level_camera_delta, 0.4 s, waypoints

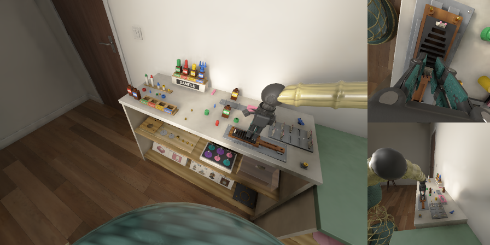R 346 538 456, 0 100 1, 49 -1 87, 19. Base. Head 10 45. Camera 593, 0 71 70, 100 0 0

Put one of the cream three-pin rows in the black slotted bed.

R500505500500500499490 B500500501
